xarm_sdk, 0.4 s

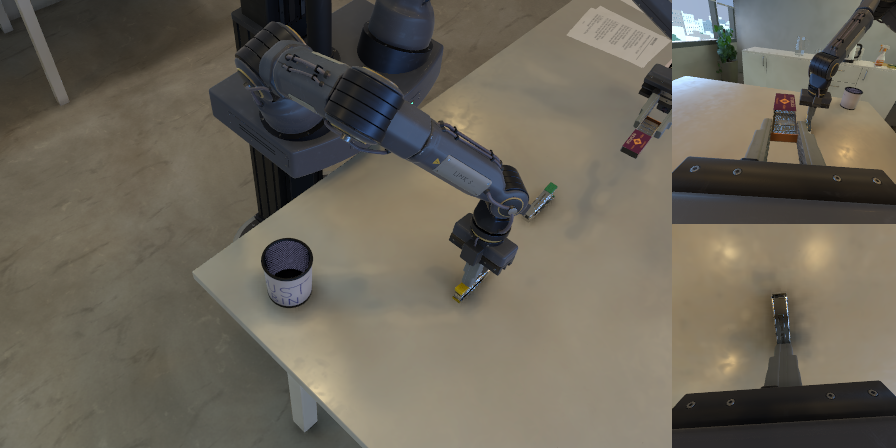R 521 -146 792, 0 -18 -98, 100 0 0, 0. L 610 218 999, 9 -98 -18, -100 -10 1, 29. Base. Camera 864 -846 1923, -43 43 -79, 71 70 0
right.set_servo_cartesian([520.8, -145.6, 792.5, -180.0, 10.2, 90.1])
right.set_gripper_position(0)
left.set_servo_cartesian([610.0, 218.3, 998.6, 177.7, -79.7, -82.1])
left.set_gripper_position(223)
base.move(0.0, 0.0, 0.0)

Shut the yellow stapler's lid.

right.set_servo_cartesian([521.1, -146.1, 797.2, -180.0, 10.2, 90.0])
left.set_servo_cartesian([605.7, 212.2, 996.3, 177.5, -79.7, -82.0])
left.set_gripper_position(174)
base.move(-0.1, 0.0, 0.0)
